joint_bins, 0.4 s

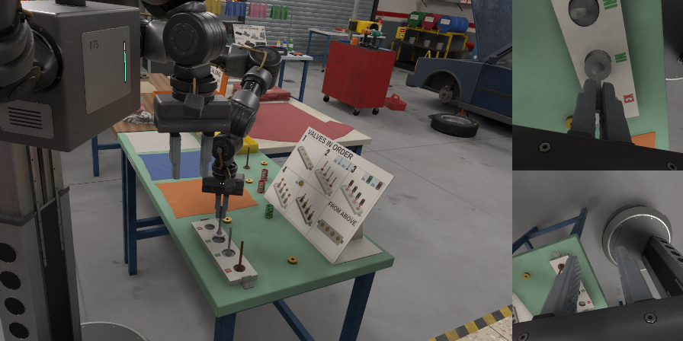R joints 140 41 -125 128 -68 28 -129, 419 -291 412, 0 0 -100, -87 -50 0, 36. L joints 85 12 -116 112 -67 -15 108, 400 100 104, 0 0 -100, -99 -16 0, 6. Torso joints 844. Base. Camera 593 -883 697, -10 91 -41, 98 16 11

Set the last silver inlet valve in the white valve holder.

128 128 128 128 128 128 128 83 124 128 127 124 130 125 125 0 128 128 128 128
